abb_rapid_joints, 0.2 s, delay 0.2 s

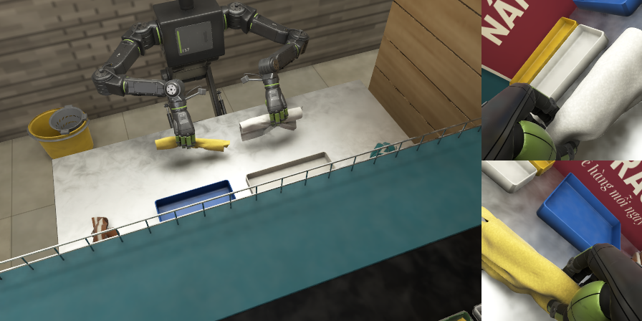R joints 89 41 -85 101 -123 78 -119, 564 -167 955, -1 -5 -100, 100 0 -1, 12, tips 16 34 124, 21 62 125, 4 61 125, -13 58 122, -27 59 110. L joints 80 43 -71 98 -126 76 -140, 587 186 968, 7 9 -99, -98 20 -5, 14, tips 16 -32 124, 21 -61 126, 4 -60 124, -13 -57 122, -28 -58 109. Torso joints 376. Base. Camera 1679 -321 2164, -61 20 -77, 34 94 -2
T_ROB_R: MoveAbsJ [89.0,41.3,-85.1,100.6,-123.1,77.7,-119.3], vmax, fine, tool0;
T_ROB_R: g_MoveTo 12.4;
T_ROB_R: Set_thumb [16.3,34.2,124.0];
T_ROB_R: Set_index [21.1,62.3,125.5];
T_ROB_R: Set_middle [4.2,61.0,124.7];
T_ROB_R: Set_ring [-12.7,58.3,122.0];
T_ROB_R: Set_little [-27.4,58.8,109.6];
T_ROB_L: MoveAbsJ [79.8,42.5,-70.9,97.5,-126.2,75.9,-140.3], vmax, fine, tool0;
T_ROB_L: g_MoveTo 13.9;
T_ROB_L: Set_thumb [16.1,-31.6,123.9];
T_ROB_L: Set_index [20.9,-61.2,125.7];
T_ROB_L: Set_middle [4.4,-59.9,124.3];
T_ROB_L: Set_ring [-13.2,-56.8,122.5];
T_ROB_L: Set_little [-28.0,-58.4,109.5];
Set_torso [375.7];
Set_base [0.0,0.0,0.0];

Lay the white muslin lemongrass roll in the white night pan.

T_ROB_R: MoveAbsJ [89.0,41.3,-85.1,100.7,-123.1,77.7,-119.3], vmax, fine, tool0;
T_ROB_R: g_MoveTo 0.1;
T_ROB_R: Set_thumb [15.6,43.8,121.1];
T_ROB_R: Set_index [20.6,56.7,123.9];
T_ROB_R: Set_middle [4.2,60.1,124.8];
T_ROB_R: Set_ring [-12.1,56.8,121.9];
T_ROB_R: Set_little [-27.3,59.1,109.6];
T_ROB_L: MoveAbsJ [79.9,42.6,-70.9,97.6,-126.2,75.9,-140.3], vmax, fine, tool0;
T_ROB_L: g_MoveTo 0.2;
T_ROB_L: Set_thumb [16.0,-41.4,121.1];
T_ROB_L: Set_index [20.6,-54.3,123.7];
T_ROB_L: Set_middle [4.4,-59.1,123.9];
T_ROB_L: Set_ring [-13.0,-55.5,122.1];
T_ROB_L: Set_little [-27.6,-57.7,109.3];
Set_base [17.2,0.0,0.0];
